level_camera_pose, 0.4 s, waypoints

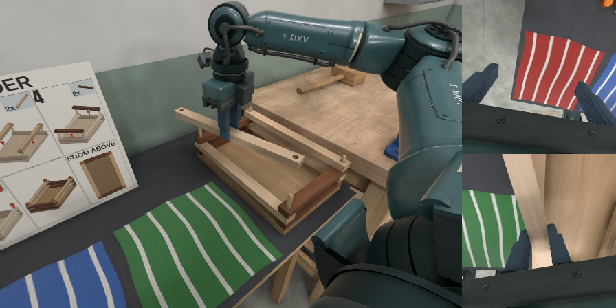R -3 270 433, 0 100 1, 61 0 79, 25. L -618 215 -62, 0 100 0, 78 0 63, 110. Base. Head -39 38. Camera 425, 0 61 79, 100 0 0
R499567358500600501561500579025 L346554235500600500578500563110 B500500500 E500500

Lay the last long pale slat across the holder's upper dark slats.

R502569354499600500575500566017
